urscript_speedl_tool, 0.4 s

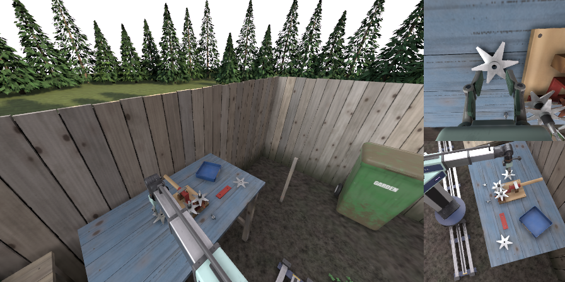R -311 774 548, 0 100 0, 69 0 73, 46. Base. Camera 840, 0 48 88, 100 0 0

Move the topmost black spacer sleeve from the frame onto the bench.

speedl(in_tool([-0.057, 0.100, -0.167, 0.00, 0.00, 0.00]), a=5)
rq_move(147)
set_base([0.000, 0.000, 0.000])
